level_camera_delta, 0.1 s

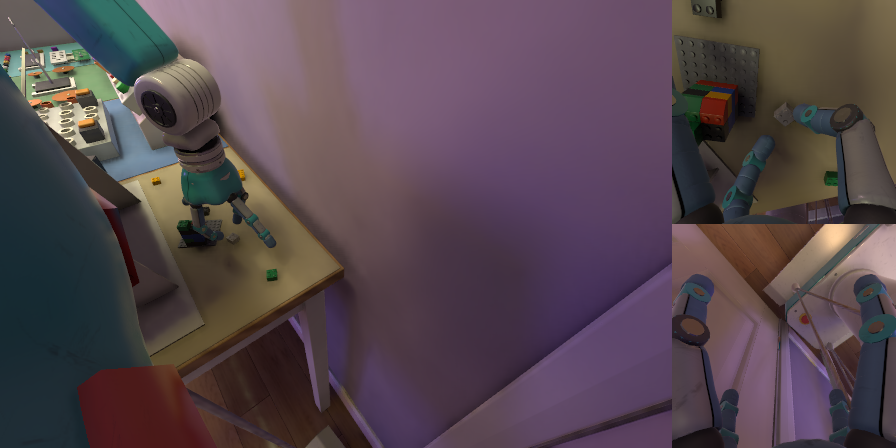R 185 515 -212, -1 100 -1, -68 0 73, 126, tips 0 -73 123, 72 0 123, 0 72 123, -72 0 123. L -184 348 345, -1 100 0, 51 0 86, 26, tips 0 19 123, 96 0 108, 0 -20 124, -96 0 108. Base. Head 47 45. Camera 1186, 0 71 71, 100 0 0

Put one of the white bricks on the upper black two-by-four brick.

R500500500r500500500 L501503499501504499501i500500499m500500500r500500500 B500500500 E500500
